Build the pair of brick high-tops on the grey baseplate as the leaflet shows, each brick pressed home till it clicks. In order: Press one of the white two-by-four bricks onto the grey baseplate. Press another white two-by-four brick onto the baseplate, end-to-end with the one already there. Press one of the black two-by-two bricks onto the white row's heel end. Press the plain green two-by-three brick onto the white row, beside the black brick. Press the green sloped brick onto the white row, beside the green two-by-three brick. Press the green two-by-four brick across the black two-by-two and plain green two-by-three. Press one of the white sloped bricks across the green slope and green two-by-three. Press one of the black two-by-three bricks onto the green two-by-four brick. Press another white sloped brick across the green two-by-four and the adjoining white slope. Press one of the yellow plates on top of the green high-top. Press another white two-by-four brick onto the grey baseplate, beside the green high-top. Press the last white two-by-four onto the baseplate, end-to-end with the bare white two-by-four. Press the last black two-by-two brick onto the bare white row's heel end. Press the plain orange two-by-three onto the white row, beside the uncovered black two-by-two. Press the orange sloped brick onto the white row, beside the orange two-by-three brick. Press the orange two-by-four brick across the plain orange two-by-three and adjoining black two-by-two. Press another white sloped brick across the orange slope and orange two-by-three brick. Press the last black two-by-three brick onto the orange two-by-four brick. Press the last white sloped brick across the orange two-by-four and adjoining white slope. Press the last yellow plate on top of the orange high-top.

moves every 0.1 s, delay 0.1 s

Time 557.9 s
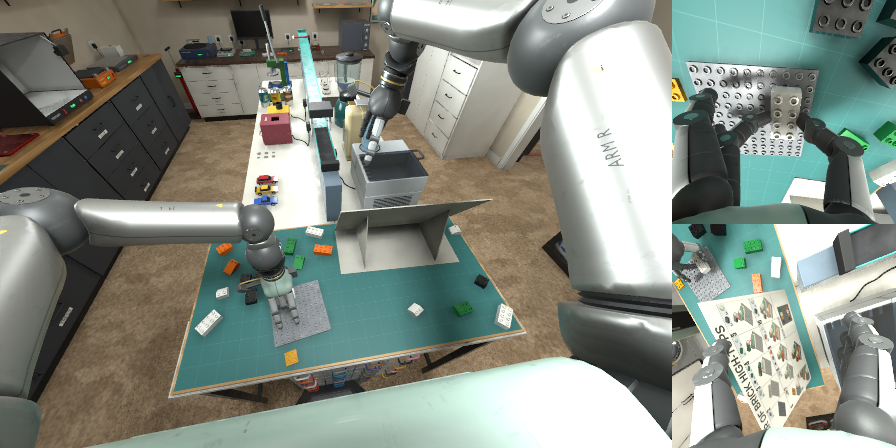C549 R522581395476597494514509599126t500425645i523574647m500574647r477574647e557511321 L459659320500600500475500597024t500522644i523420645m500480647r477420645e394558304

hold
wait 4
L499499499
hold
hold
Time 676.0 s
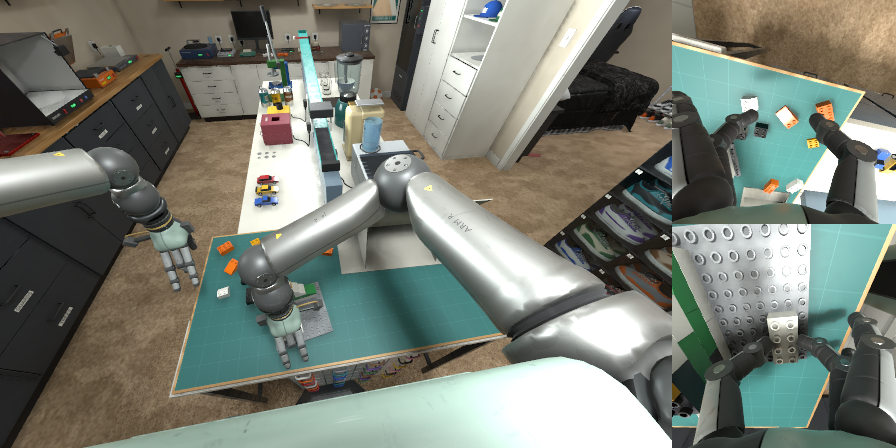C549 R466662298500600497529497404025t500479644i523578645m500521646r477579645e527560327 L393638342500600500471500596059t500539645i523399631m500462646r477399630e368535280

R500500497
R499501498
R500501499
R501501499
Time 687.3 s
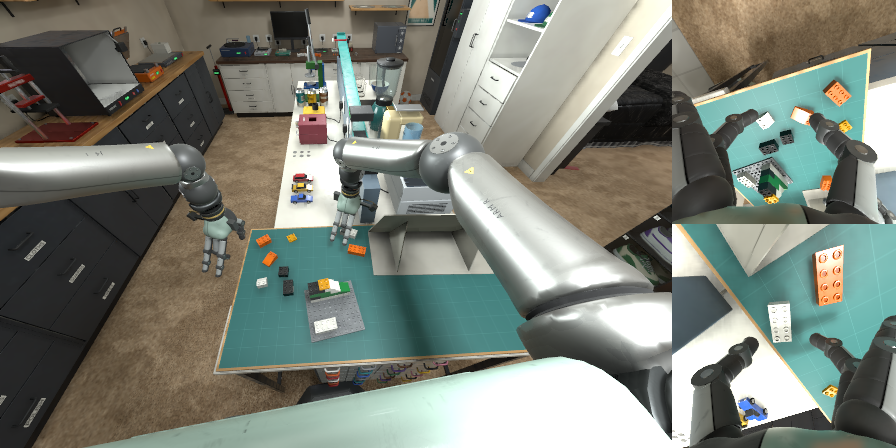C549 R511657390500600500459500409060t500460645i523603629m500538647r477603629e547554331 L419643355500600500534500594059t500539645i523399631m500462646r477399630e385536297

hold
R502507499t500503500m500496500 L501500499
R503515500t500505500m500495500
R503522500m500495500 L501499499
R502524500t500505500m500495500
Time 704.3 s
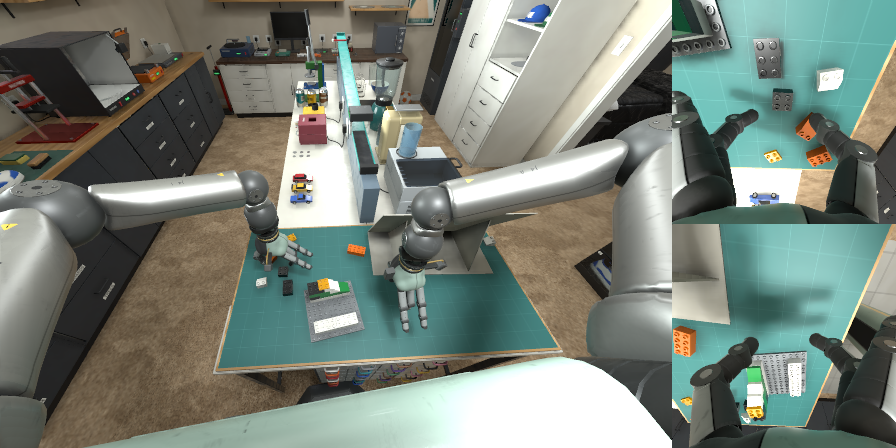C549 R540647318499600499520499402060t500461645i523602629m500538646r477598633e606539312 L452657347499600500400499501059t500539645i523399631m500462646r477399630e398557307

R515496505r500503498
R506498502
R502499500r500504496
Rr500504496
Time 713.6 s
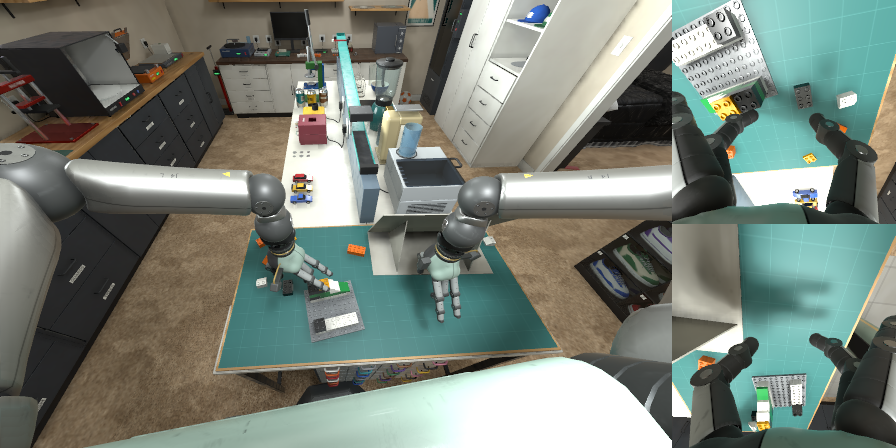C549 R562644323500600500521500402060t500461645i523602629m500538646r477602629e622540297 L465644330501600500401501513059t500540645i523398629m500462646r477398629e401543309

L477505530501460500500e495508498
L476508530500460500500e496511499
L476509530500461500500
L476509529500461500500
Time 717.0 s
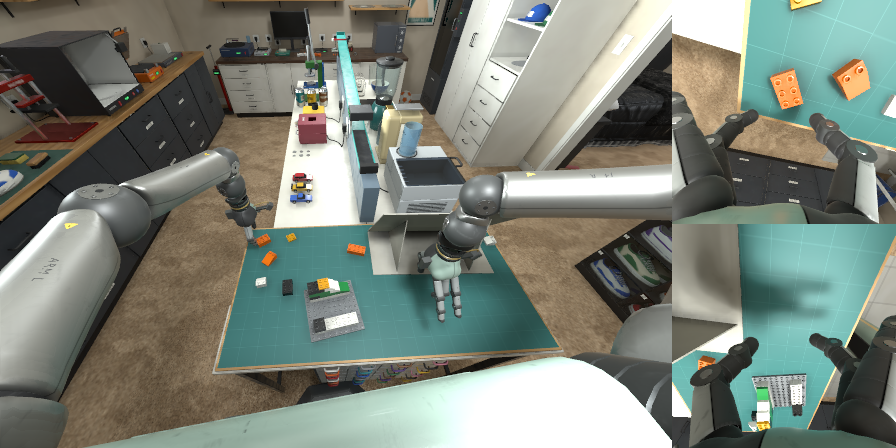C549 R562644323500600500521500402060t500461645i523602629m500538646r477602629e622540296 L423661380500600502515502401059t500540645i523397629m500462646r477398629e410562311

L479497494502541500500e485488495
L479498493501542500500
L479497494501541500500
L480498495502541499500
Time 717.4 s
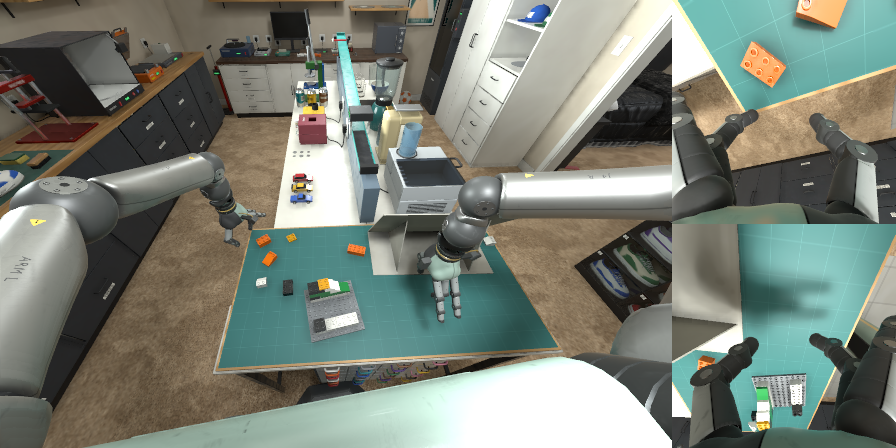C549 R562644323500600500521500402060t500461645i523602629m500538646r477602629e622540296 L414661379502600504453504412059t500540645i523397629m500462646r477398629e402556309

L486499496502541499500
L494499497501541499500
L506499499501542499500e509505505
L516499502501542499500e516508507
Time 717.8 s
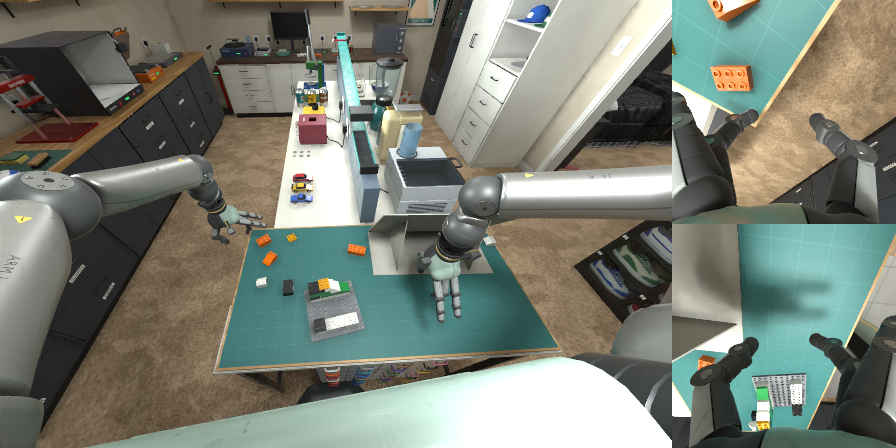C549 R562644323500600500521500402060t500461645i523602629m500538646r477602629e623540296 L409660378506600503410507457060t500540645i523397629m500462646r477398629e399553308

L520501502500541499500e524508510
L520501503500541499500e528509511
L520502502500541499500e531511510
L520502501500541499500e533511510
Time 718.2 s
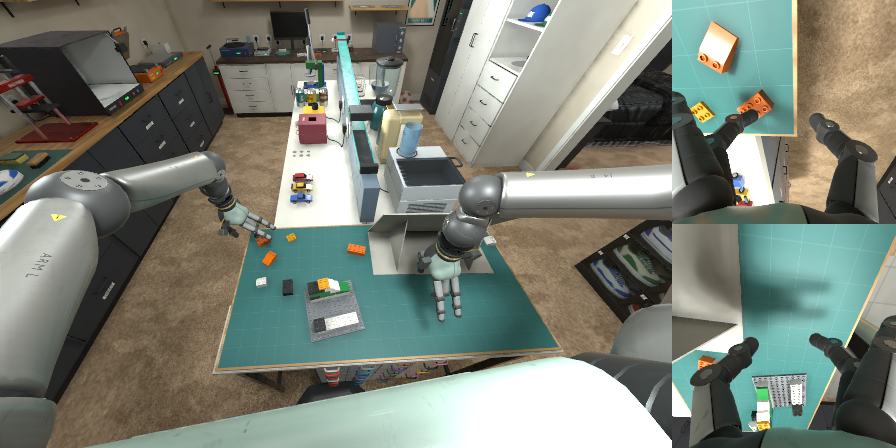C549 R562644323500600500521500402060t500461645i523602629m500538646r477602629e622540296 L418660379509600498402509519060t500540645i523397629m500462646r477398629e406555310

L520502502500540499500e538512510
L518503501500537499500e537514508
L515501501500531499500e531510506
L511501500499523499500e525506504
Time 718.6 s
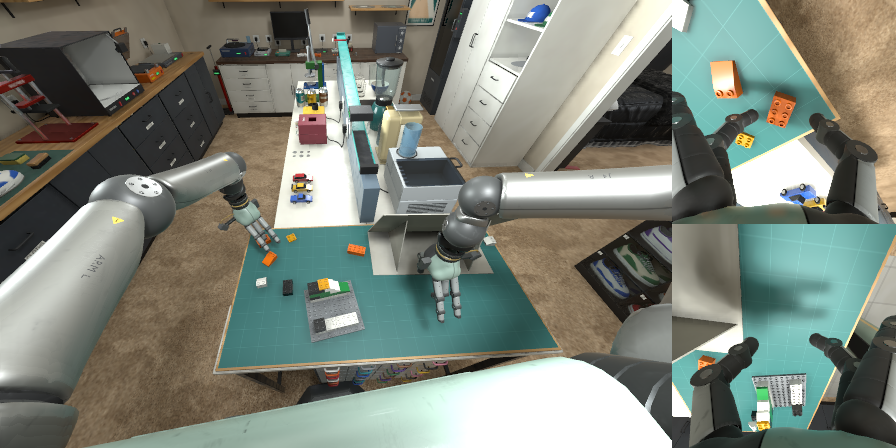C549 R562644323500600500521500402060t500461645i523602629m500538646r477602629e622540296 L426662381508599492429511570060t500540645i523397629m500462646r477398629e420560314

L506500499500514500500e516505502
L502499498500506500500e509504501
L500500497500502500500
hold
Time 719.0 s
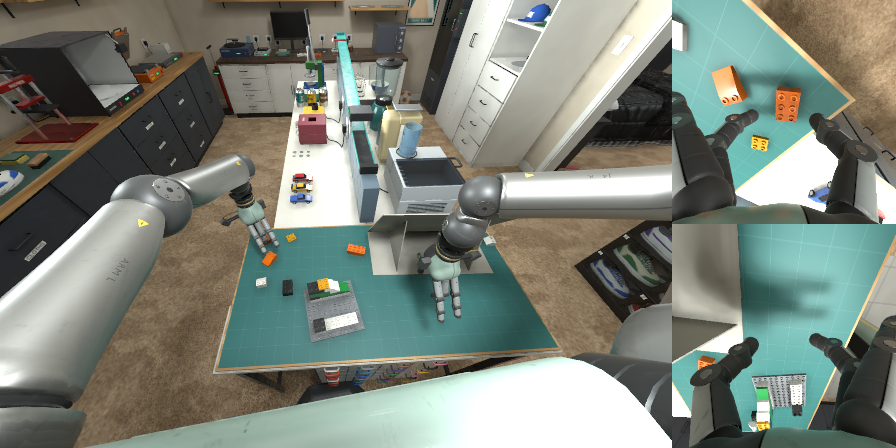C549 R562644323500600500521500402060t500461645i523602629m500538646r477602629e622540296 L429663381507599490443512581060t500540645i523397629m500462646r477398629e426561315

hold
hold
L499503498t500497500m500503500
L499508498t500495500m500505500
L499513497
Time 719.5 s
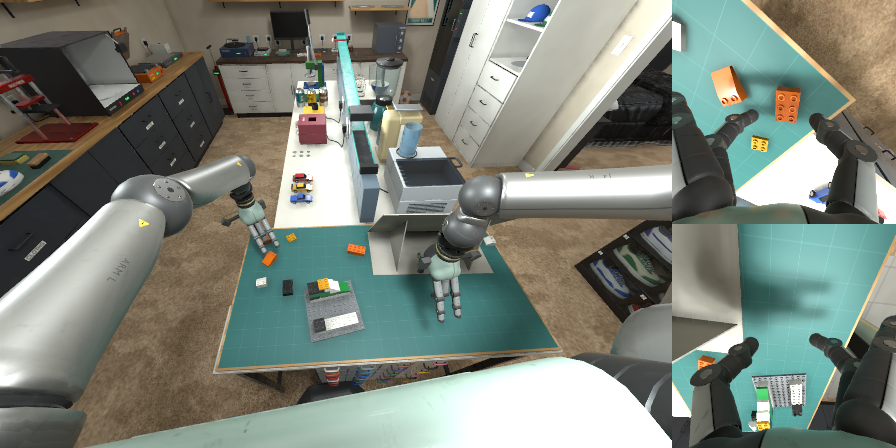C549 R562644323500600500521500402060t500461645i523602629m500538646r477602629e622540296 L429663381507599490443512581059t500539645i523397629m500462646r477398629e427561315

L499515497t500495500m500505500e512523497
L500512497t500495500m500505500e514523497
L501508497t500495500m500505500e511518496
Lt500495500m500505500e506509498
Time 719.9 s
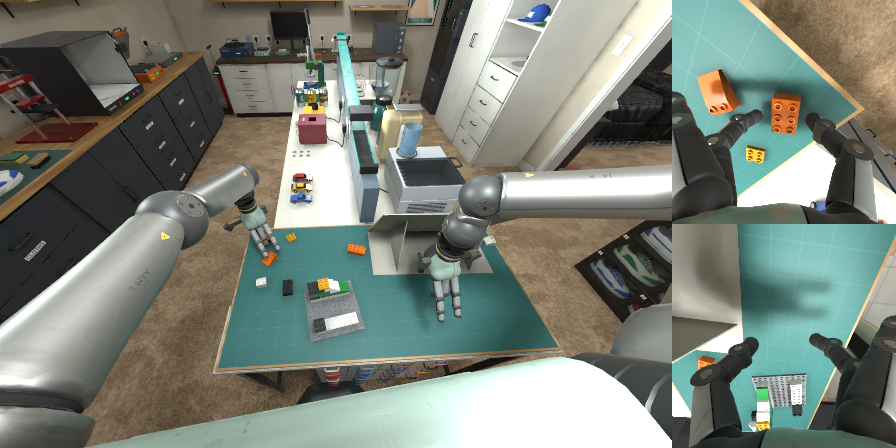C549 R562644323500600500521500402060t500461645i523602629m500538646r477602629e622540296 L429670381507599490443512581048t500534645i523397629m500468646r477398629e431569314

L499500496t500495500m500505500
Lt500495500m500505500
Lt500495500m500505500
Lt500495500m500505500
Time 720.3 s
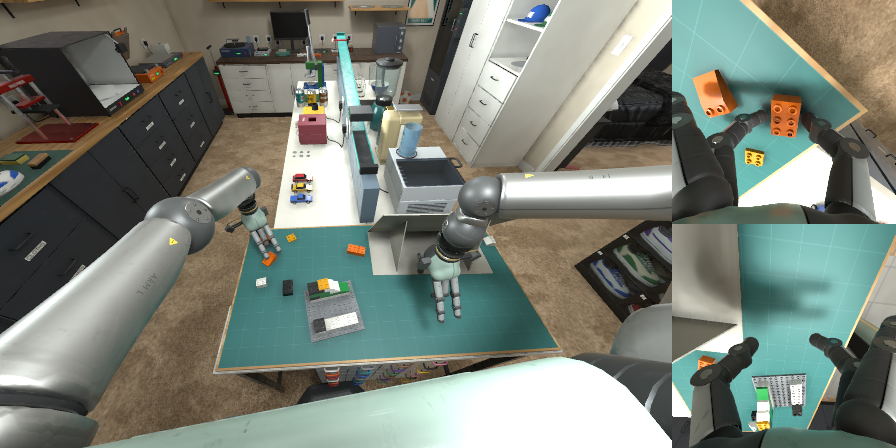C549 R562644323500600500521500402060t500461645i523602629m500538646r477602629e622540296 L429671381507599490443512581038t500529645i523397629m500474646r477398629e432571313

Lt500495500m500505500
Lt500495500m500505500
L500497497t500499500m500501500
L500490496t500488496i500502501m500518493r500503502
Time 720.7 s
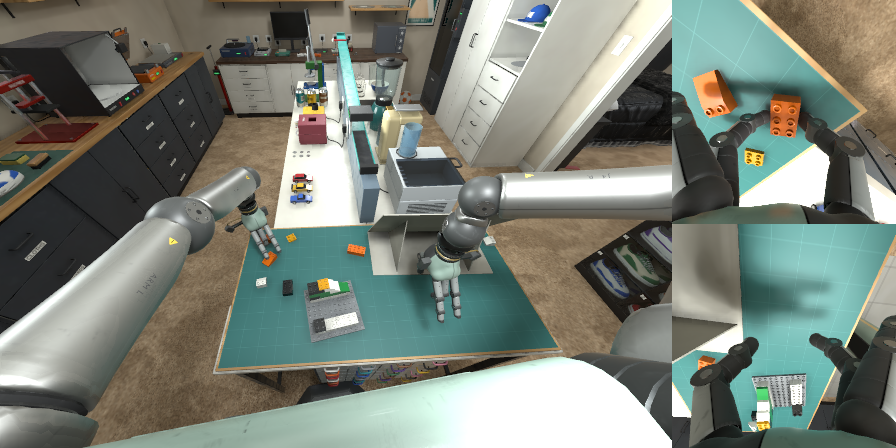C549 R562644323500600500521500402060t500461645i523602629m500538646r477602629e622540296 L429671381507599490443512581029t500525645i523397629m500478647r477398629e432571313

L501483493t500477490i500505504m500535482r500506505
L507481485500502500500t500469484i500506505m500544472r500506505
L516482477500503500500i500506505m500542474r500506505
L520481473500504500500t500469485i500506505m500543474r500506505
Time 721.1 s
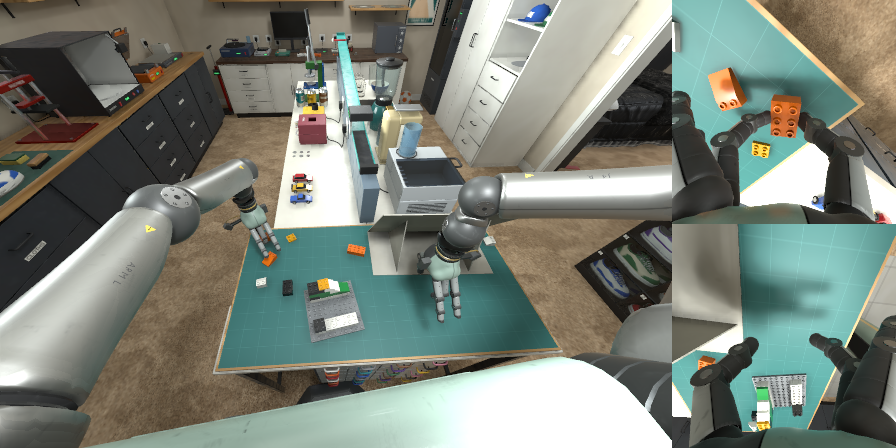C549 R562644323500600500521500402060t500461645i523602629m500538646r477602629e622540296 L430666380506599490443512582025t500523645i523401632m500480646r477401632e425563314

L525480468499505499500i500507505r500507505
L532478463499506499500t500470486i500507504r500507504
L535478459499506500500i500507504r500507504
L537478457499506500500i500507504r500507504
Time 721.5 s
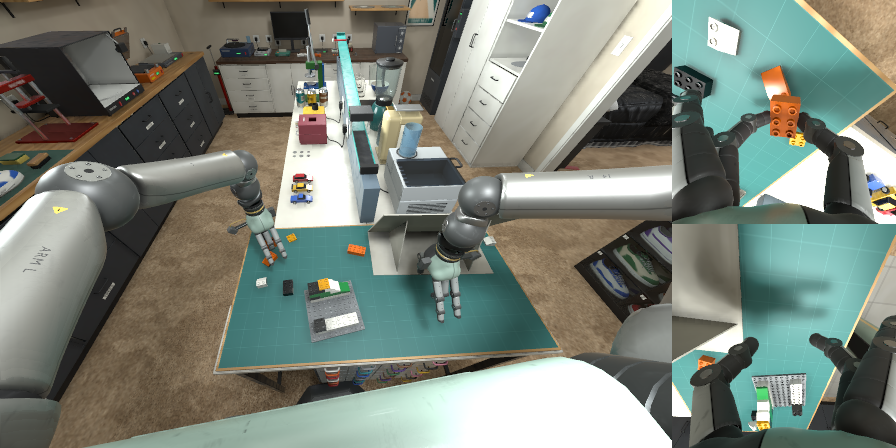C549 R562644323500600500521500402060t500461645i523602629m500538646r477602629e622540296 L442657366506599490450512586024t500522644i523409638m500480645r477410639e409552312

L538480456499506500500i500507504r500507504
L538480456499507500500i500507504r500507504
L537482456499507500500i500507503r500506503
L539484456499507499500e509488503
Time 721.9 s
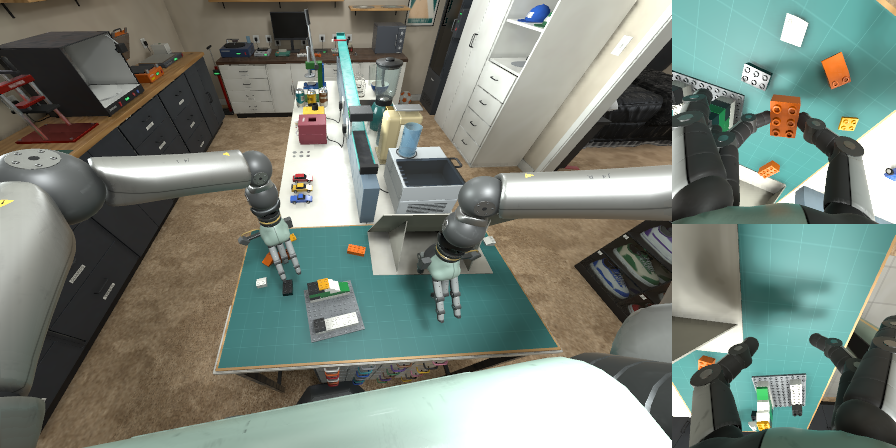C549 R562644323500600500521500402060t500461645i523602629m500538646r477602629e622540296 L458648347504599489459511590024t500522644i523417643m500480645r477418643e404546310

L540487454499507499500e517483505
L539490454499507500500e520486506
L538497454499506500500e522498507
L538505456499506500500
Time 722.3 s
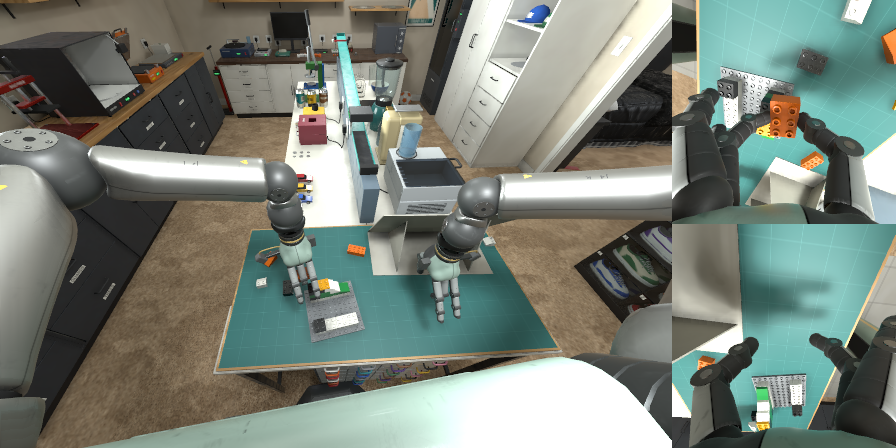C549 R562645323500600500521500402060t500461645i523602629m500538646r477602629e622540297 L475642327503599489469512594024t500522644i523422645m500480645r477421645e410540311

L536517459500507499500
L531527464500506499500
L523529471499504500500
L516525479500503500500
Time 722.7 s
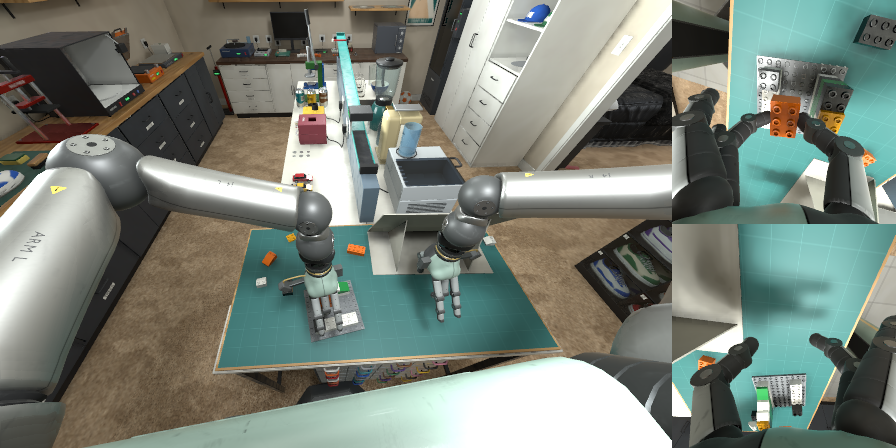C549 R561644323500600500521500402060t500461645i523602629m500538646r477602629e622540297 L490649309502599488478512597024t500522644i523422645m500480645r477421645e422546315

L509516488
L503508494
L500503498
hold
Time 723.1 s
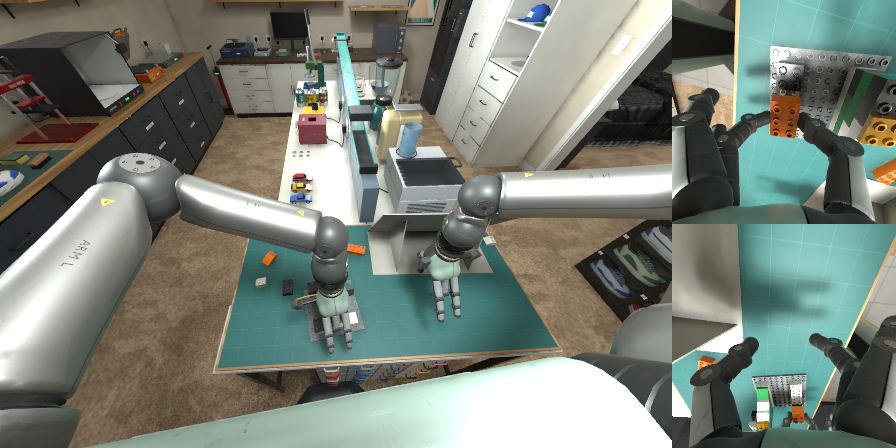C549 R561644323500600500521500402060t500461645i523602629m500538646r477602629e621540297 L495656303502599488480512597024t500522644i523422645m500480645r477421645e428552316

hold
hold
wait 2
L499500500
hold
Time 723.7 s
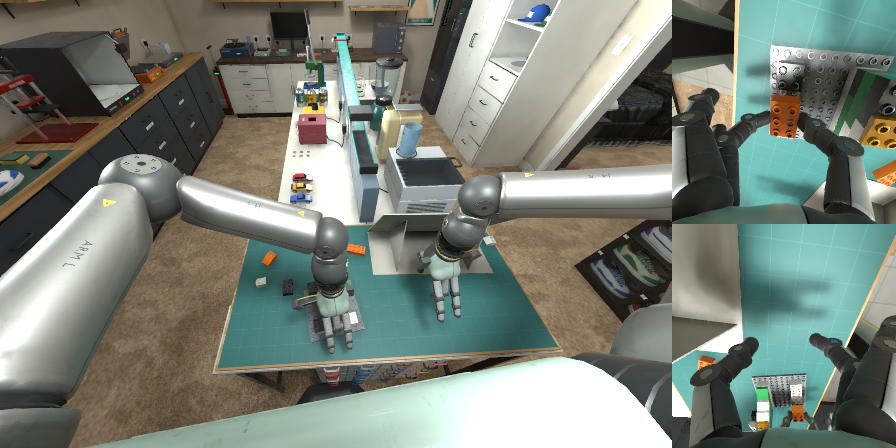C549 R561644323500600500521500402060t500461645i523602629m500538646r477602629e622540297 L495657304502599488480512597024t500522644i523422645m500480645r477421645e428553316

hold
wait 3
L499502498501500500500
L499505497503500500500
L500510498
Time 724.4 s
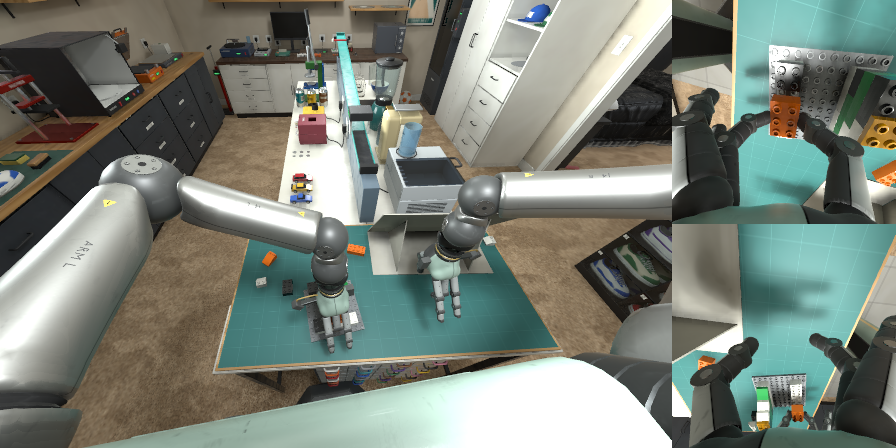C549 R561644323500600500521500402060t500461645i523602629m500538646r477602629e622540297 L495657304502599489480511597024t500522644i523422645m500480645r477421645e428553316

L499514499
L498512499
L498507499
hold
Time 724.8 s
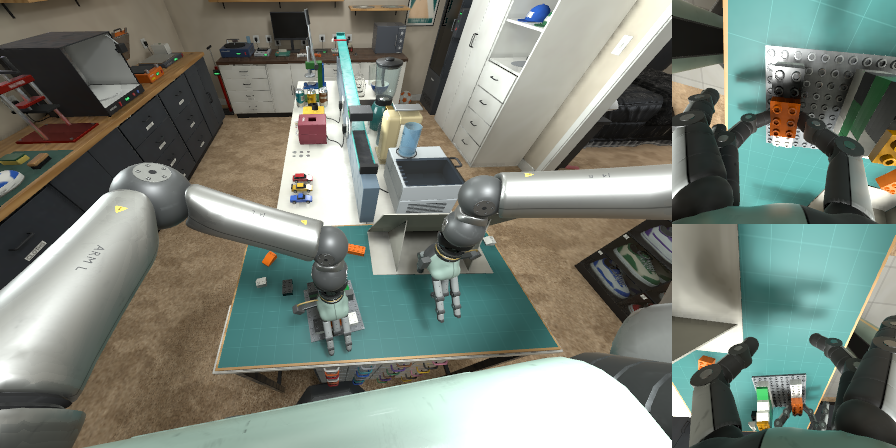C549 R561644323500600500521500402060t500461645i523602629m500538646r477602629e622540297 L495663304502600491480510598024t500522644i523422645m500480645r477421645e429556316

L499500500
L499500498
L500500496
L499500497
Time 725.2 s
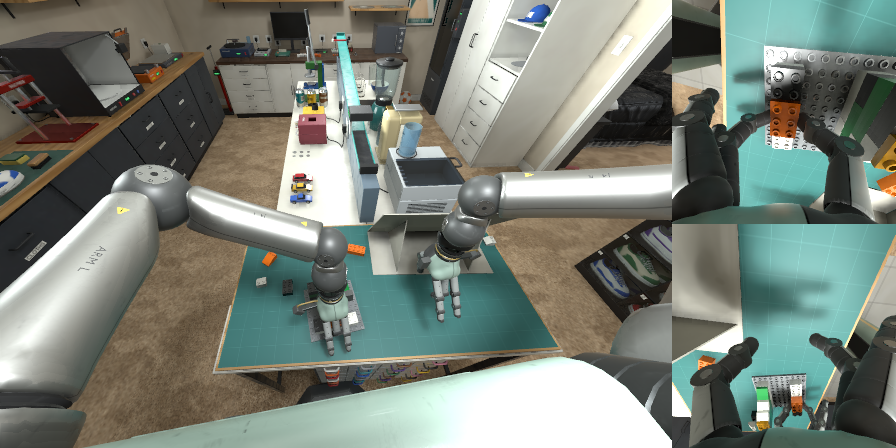C549 R561644323500600500521500402060t500461645i523602629m500538646r477602629e622540297 L495663304502600491480510598024t500522644i523422645m500480645r477421645e429557316

hold
L498499500
L498500502
L498503501
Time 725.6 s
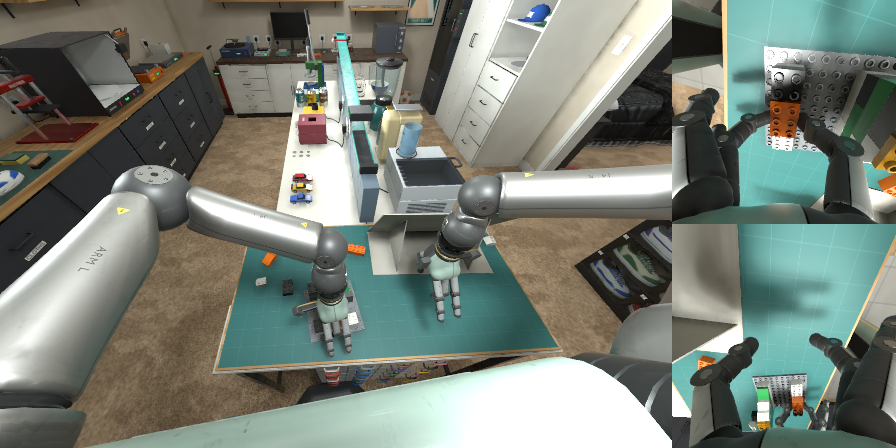C549 R561644323500600500521500402060t500461645i523602629m500538646r477602629e622540297 L495663303502600491480510598024t500522644i523422645m500480645r477421645e429557316

L499506499e503502500
L499509498e504504500
L499511498e504506500
L499509498
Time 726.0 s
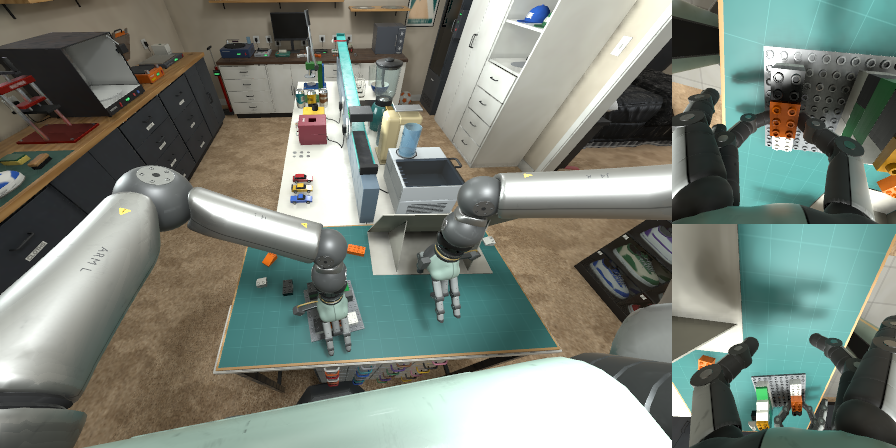C549 R561645323500600500521500402060t500461645i523602629m500538646r477602629e622540297 L495665304502600491480509598024t500522644i523422645m500480645r477421645e429557316

L499508498
hold
hold
R507498500 L499505498t500485494m500525490
R515498502 L499503498t500501500m500501500
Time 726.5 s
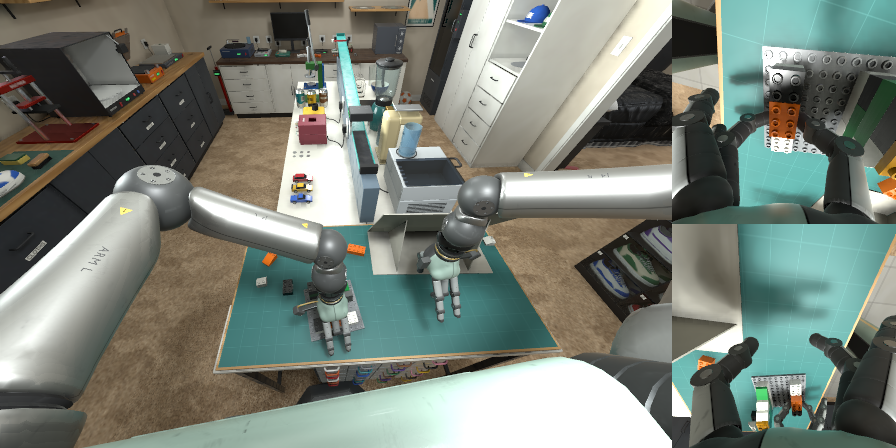C549 R561644324500600500521500402060t500461645i523602629m500538646r477602629e622540297 L495665304502600491480509598024t500521643i523422645m500479645r477421645e430557316

R522499503 L499501497m500501500
R525500502 L499500497t500501500m500501500
R518499501 Lm500501500
R509499500 L499499498t500501500i500498499m500499500r500498499
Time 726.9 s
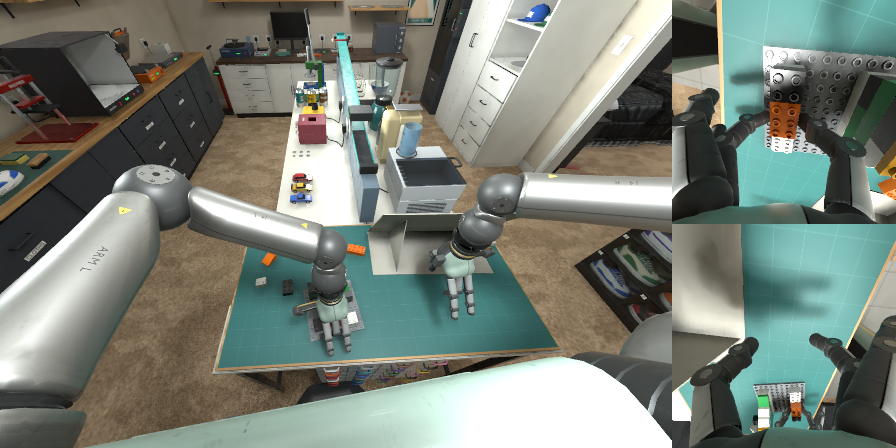C549 R572644324499600500520500402060t500461645i523602629m500538646r477602629e627542289 L494665304502600491480509598029t500524644i523422645m500478646r477421645e429557316

R503499500 L499498498t500504500i500497499m500495500r500497499
L499496499500501500500t500510500i500487493m500489500r500487493
L498489500t500516501i500483491m500487501r500486492
L497480502501503500500t500513501i500484490m500488501r500487491
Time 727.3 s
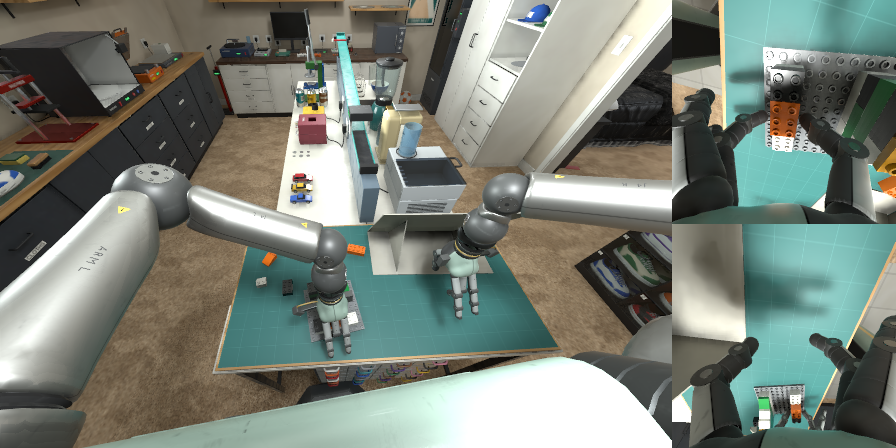C549 R573644325500600500521500402060t500461645i523602629m500538646r477602629e629543287 L494663304502600491481510598040t500529644i523415641m500471646r477414642e429556316

L491469507501510500500t500508501i500488491r500489492
L485460513501518500500r500490492
L477461520501525500500i500492493
L473466525501531500500
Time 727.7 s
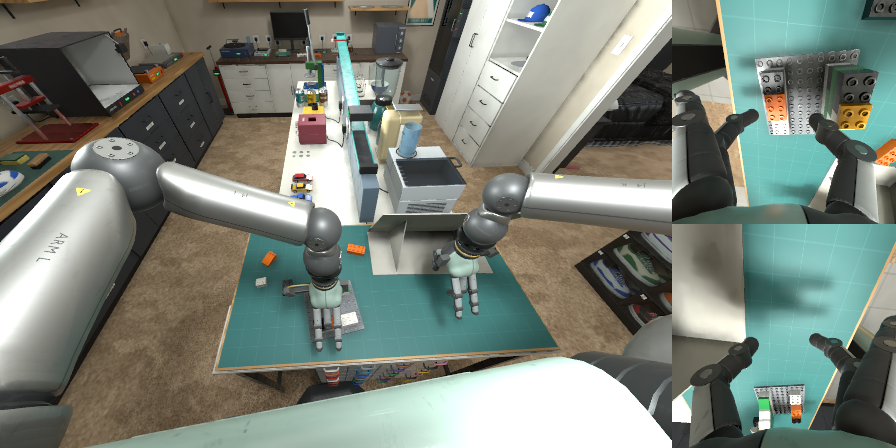C549 R573644325500600500521500402060t500461645i523602629m500538646r477602629e628543287 L490649309500600492501508600059t500539645i523404635m500462647r477400632e425546316

L469480528501535500500r500498498
L468494531501537500500i500496496e487480494
L468504531502538500500e490486495
L467508532502539499500
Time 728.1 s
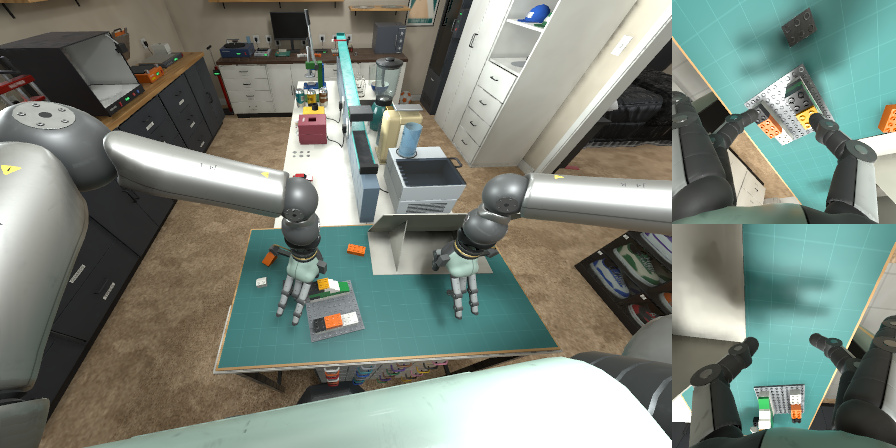C549 R573644325500600500521500402060t500461645i523602629m500538646r477602629e629543287 L477643322497600494552506585060t500539645i523399631m500462647r477398629e417534313

L466512531502539499500i500497497
L466514531502539499500
L466515531501539499500
L467515532501539499500e489508498
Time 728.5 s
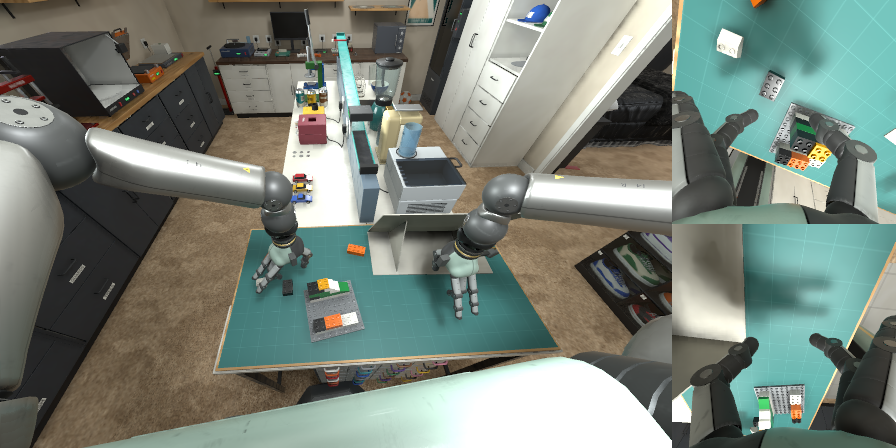C549 R573644325500600500521500402060t500461645i523602629m500538646r477602629e629543287 L463649337496600498591504541060t500539645i523400631m500462647r477398629e412532311

L467517532501539498500e484519498
L467519531501538498500e486524499
L467519530501537499500e492521500
L469518527501535499500e500516502
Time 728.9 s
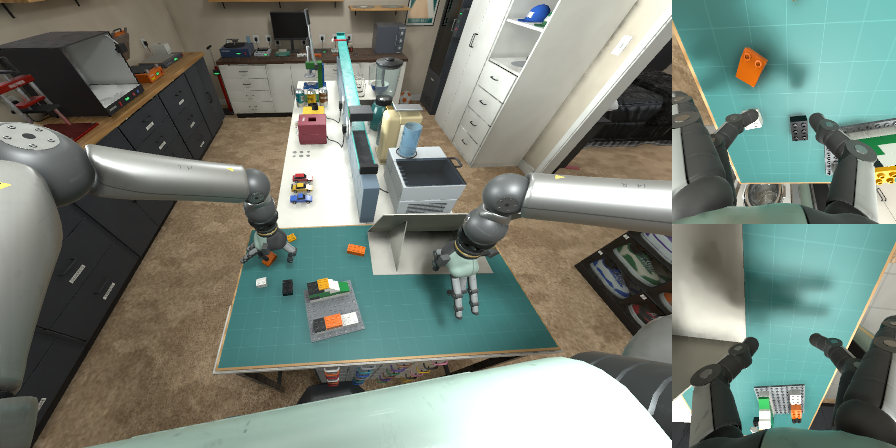C549 R573644325500600500521500402060t500461645i523602629m500538646r477602629e629543286 L449657352499600500599501484060t500539645i523400631m500462647r477398629e406538310

L475515522500529499500
L483510516501521499500
L490506509501513500500
L494502504501506500500
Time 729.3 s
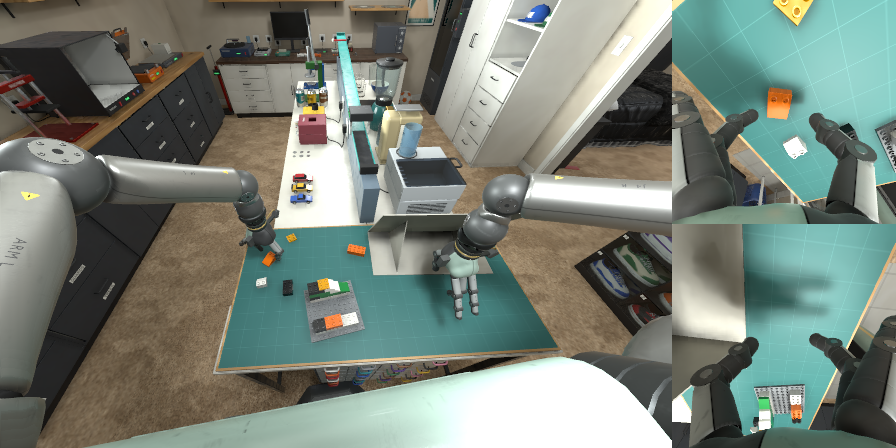C549 R574645325500600500520500402060t500461645i523602629m500538646r477602629e629543286 L439663361500600500585500448060t500539645i523400631m500462647r477398629e407543311

R499499498 L498500500500502500500
L498500499
hold
hold
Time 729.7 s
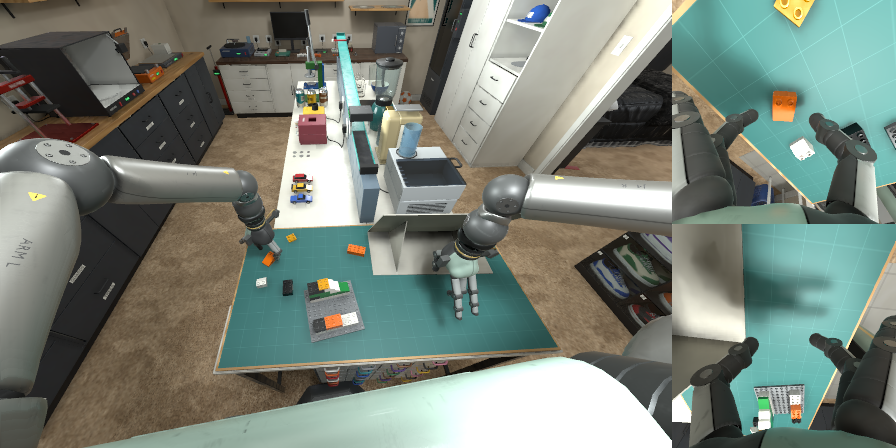C549 R573645325500600500521500402060t500461645i523602629m500538646r477602629e629543286 L439664362500600500583500445060t500539645i523400631m500462647r477398629e408544311

hold
L500503498t500497500i500498498m500504500
L500508498t500495500m500505500
L499513499m500505500
L499514499t500495500m500505500
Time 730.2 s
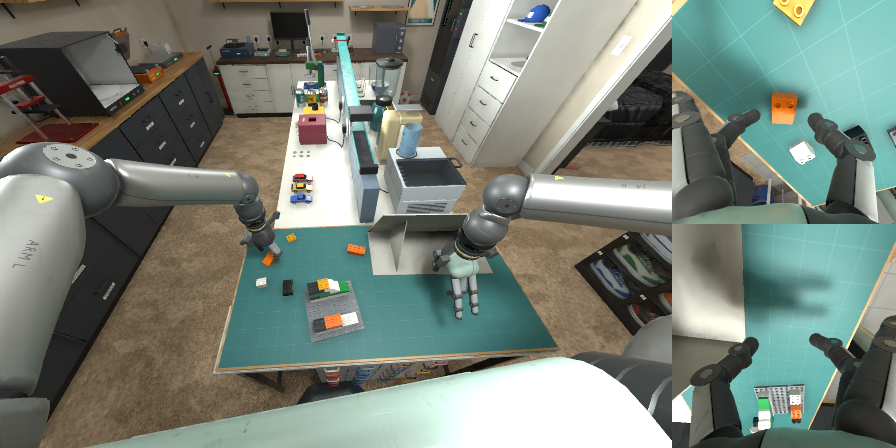C549 R573645325500600500521500402060t500461645i523602629m500538646r477602629e629543286 L439666362500600500583500445056t500538645i523400632m500464647r477398629e408545311

L500511499t500495500i500497497m500506500
L500507499501500500500t500495500
L499503499t500495500m500506500
Lt500495500m500506500
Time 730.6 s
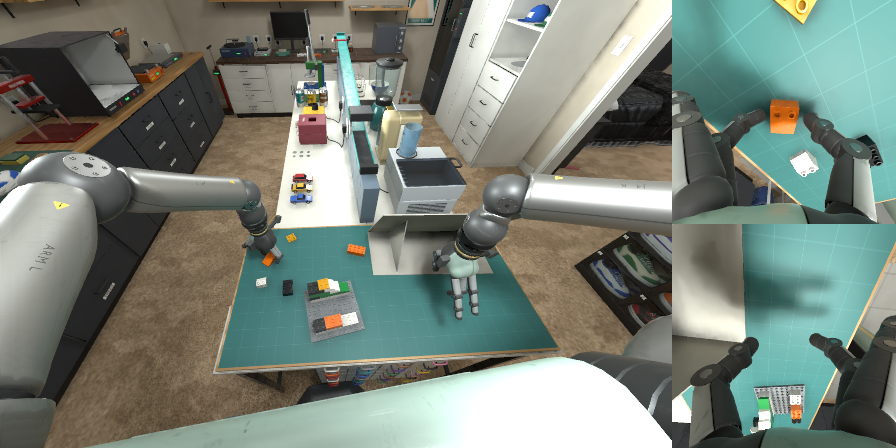C549 R573645324500600500521500402060t500461645i523602629m500538646r477602629e629543286 L439671362500600500583500445045t500533645i523401632m500470647r477398629e410549312

Lt500495500m500506500
Lt500495500m500506500
Lt500495500m500506500
Lt500495500m500506500
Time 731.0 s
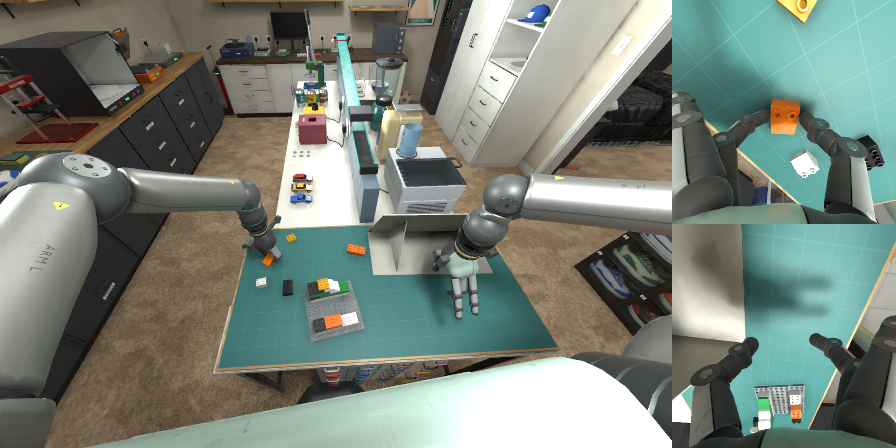C549 R573645325500600500521500402060t500461645i523602629m500538646r477602629e629543286 L439671362500600500583500445033t500528645i523401632m500477647r477398629e409549312

Lt500495500m500506500
L500498498t500488496i500498498m500518493r500502502
L501491497500499500500t500477490i500501500m500534482r500505505
L505483494500495500500t500468484i500504503m500545470r500506505
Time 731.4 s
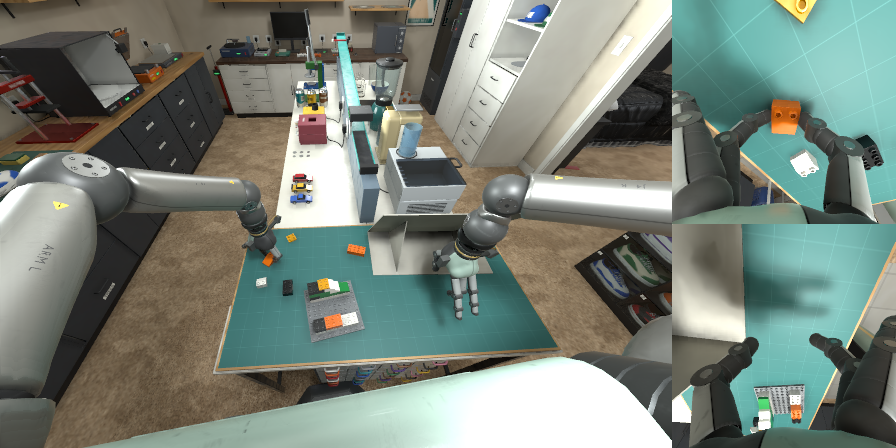C549 R573645325500600500521500402060t500461645i523602629m500538646r477602629e629543286 L439670362500600500584500445026t500524645i523402633m500480647r477398630e409549312

L515476486500484500500i500505504m500544471r500506505
L526473476500473499500t500469485i500504503m500545471r500506505
L532471472500467499500i500502502r500506505
L535472469499465500500i500502501r500507505
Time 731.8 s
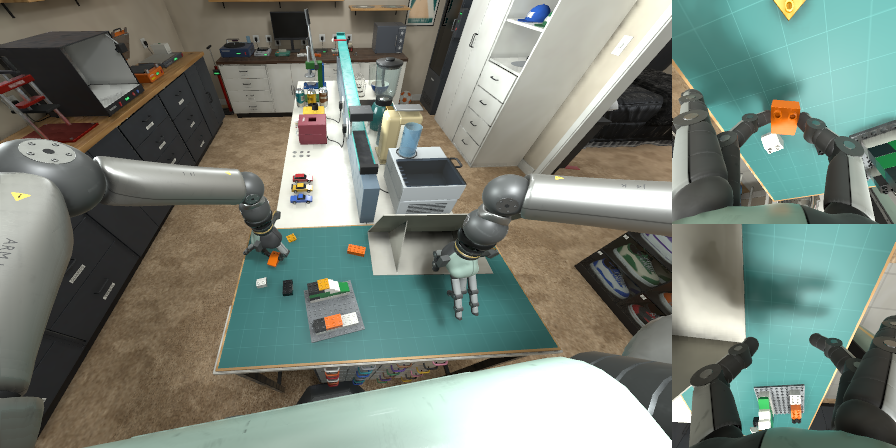C549 R573645324500600500521500402060t500461645i523602629m500538646r477602629e629543286 L447660355500600501596500472024t500523644i523409638m500481647r477405635e406544310

L536472469499463500500
L536473469499463500500
L537474469499463500500i500499499r500503502
L537476468500462500500r500504502e515496505
